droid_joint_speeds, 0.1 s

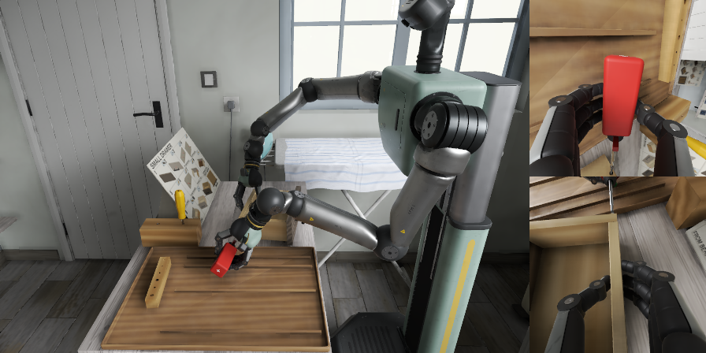R joints 81 47 -107 90 -34 19 148, 578 -130 59, 9 64 -76, 98 -19 -4, 8, tips 0 -15 144, 23 12 146, 0 11 146, -23 11 146. L joints 10 -5 -15 104 37 -77 145, 623 151 57, 57 -5 -82, 80 -16 57, 35, tips 0 28 145, 23 -25 147, 0 -25 146, -23 -25 146. Torso joints 756. Base. Camera 483 1022 725, 2 -91 -42, -100 -2 -2

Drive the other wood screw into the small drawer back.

[-0.02, -0.02, 0.00, -0.03, 0.01, 0.00, 0.00, 1.00, 0.000, 0.000, 0.000, 0.000, 0.000, 0.000, 0.000, 0.000, 0.000, 0.000, 0.000, 0.000, 0.01, 0.01, -0.05, -0.02, 0.04, 0.01, 0.02, 0.84, 0.000, 0.000, 0.000, 0.000, 0.000, 0.000, 0.000, 0.000, 0.000, 0.000, 0.000, 0.000, 0.000, 0.000, 0.000, 0.00]
